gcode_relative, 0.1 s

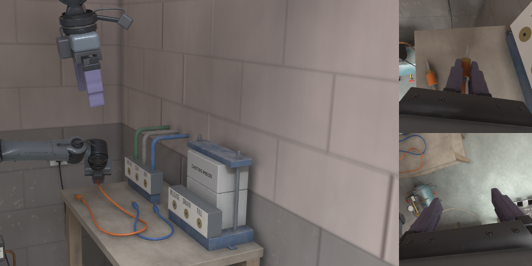R 379 -21 517, 10 22 -97, 35 -92 -17, 94. L 281 798 74, -9 70 -71, 99 13 0, 17. Base. Camera 524 -992 648, 8 97 -21, 100 -7 3

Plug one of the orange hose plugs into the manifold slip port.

T2 G91 G1 X3.6 Y0.6 Z1.4 A-0.1 B-0.2 C-4.2 S0.2
